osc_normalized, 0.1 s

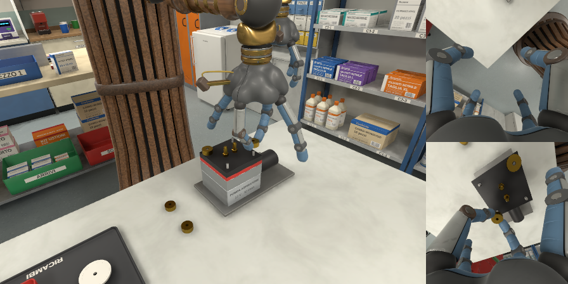R 555 281 160, 0 0 -100, -64 77 0, 20, tips 0 -20 178, 127 0 172, 0 20 178, -117 0 177. L 256 459 201, 0 0 -100, 40 -92 0, 137, tips 0 78 179, 78 0 179, 0 -78 179, -77 0 179. Camera 1040 97 472, -84 15 -52, 21 98 -5

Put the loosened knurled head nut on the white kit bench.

[0.009, -0.047, 0.025, -0.001, 0.002, -0.014, 0.95, 0.000, 0.000, 0.000, -0.008, 0.000, 0.007, 0.000, 0.000, 0.000, 0.000, 0.000, 0.000, 0.000, 0.000, 0.000, 0.000, 0.000, 0.000, -0.40, 0.000, 0.000, 0.000, 0.000, 0.000, 0.000, 0.000, 0.000, 0.000, 0.000, 0.000, 0.000]
